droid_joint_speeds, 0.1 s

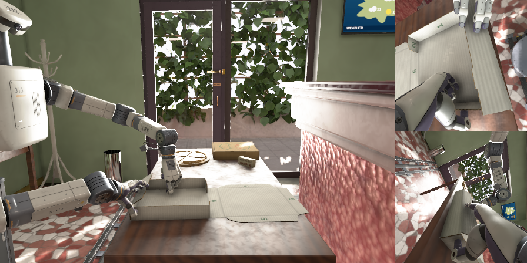R joints 26 40 -51 103 82 -34 -77, 497 -51 858, 49 31 -81, -11 95 30, 96, tips 16 15 107, 24 130 111, 6 139 115, -22 127 112, -31 109 98. L joints 65 31 -84 75 73 -70 -19, 563 174 835, -21 43 -88, -40 78 48, 30, tips 15 -16 107, 16 -77 108, 6 -44 74, -10 -40 66, -21 -39 60. Torso joints 750. Base. Camera 718 -922 1282, -1 98 -18, 100 1 -1

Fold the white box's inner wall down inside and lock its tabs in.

[0.25, -0.11, -0.07, -0.14, -0.06, -0.45, 0.57, 0.00, 0.000, 0.000, 0.000, 0.000, 0.000, 0.000, -0.015, 0.002, 0.000, 0.039, 0.055, -0.037, -0.015, 0.024, -0.012, 0.00, 0.00, 0.00, -0.01, 0.00, 0.00, -0.01, 0.68, 0.000, 0.000, 0.000, 0.000, 0.000, 0.000, 0.000, 0.000, 0.000, 0.000, 0.000, 0.000, 0.000, 0.000, 0.000, 0.000, 0.000, 0.000, 0.00]
